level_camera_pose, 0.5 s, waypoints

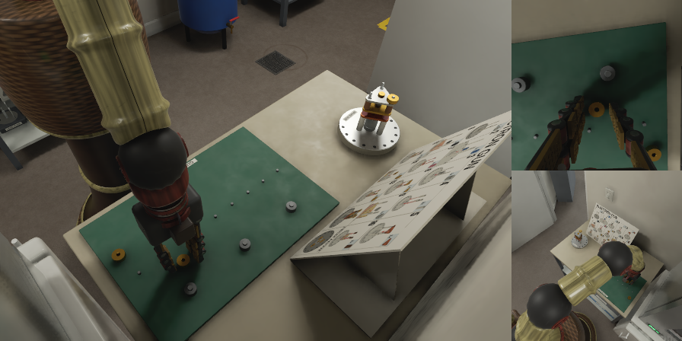R -119 629 304, 0 100 0, -79 0 -62, 37. Base. Camera 666, 2 78 63, 100 -2 0
R470657326500600500421500438037 B500500500

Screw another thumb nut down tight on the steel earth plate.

R470657326500600501421500438000
